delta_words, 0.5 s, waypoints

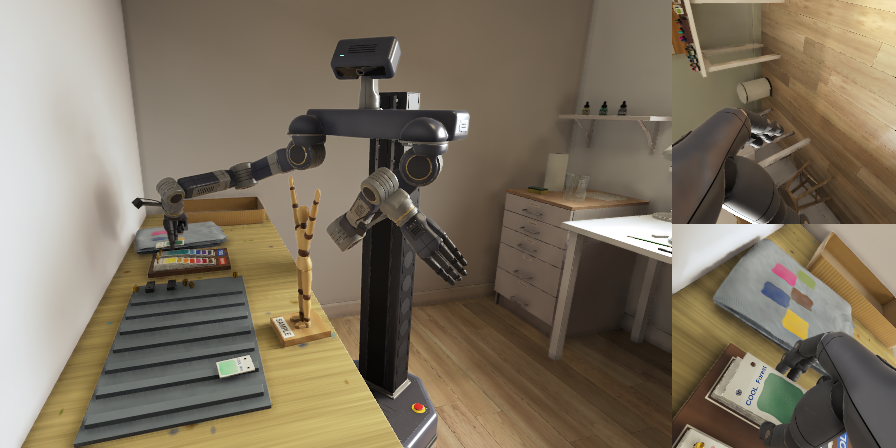R -568 457 1356, -1 100 3, -33 -3 94, 51, tips 15 14 124, 24 80 126, 6 80 125, -10 40 62, -21 39 56. L 255 347 899, 67 65 36, -21 -29 93, 96, tips 15 12 123, 21 -106 124, 4 -106 125, -13 -107 122, -28 -104 102. Base. Camera 533, 0 27 96, 100 -1 0

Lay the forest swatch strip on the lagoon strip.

R left 7 down 6 away 9 cw 1 close 14t500503499i500498500m500498500r500500500l500500501 L right 1 B500500500
